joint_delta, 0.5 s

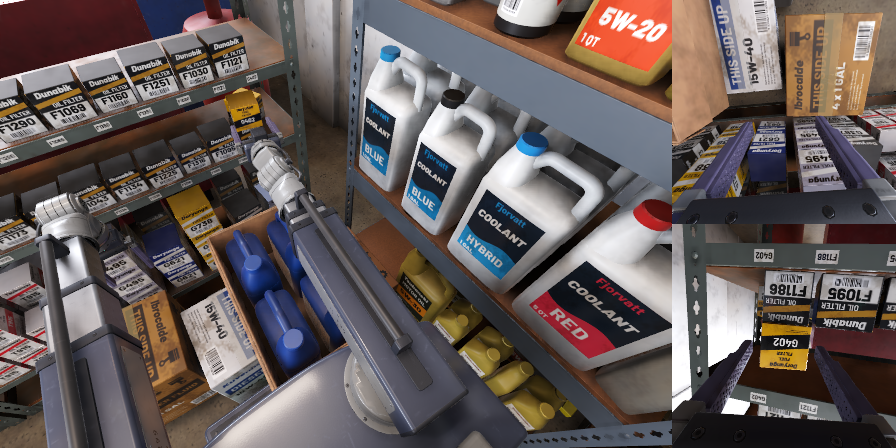R joints 5 11 11 -36 -11 37, 701 -251 821, 97 -19 -15, 20 98 0, 80. L joints 0 77 84 0 -90 0, 611 170 619, 0 0 -100, 0 100 0, 80. Torso joints 368. Camera 21 -42 1310, 49 -34 -80, -57 -82 0

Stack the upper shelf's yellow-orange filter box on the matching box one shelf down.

R502513513514499486500
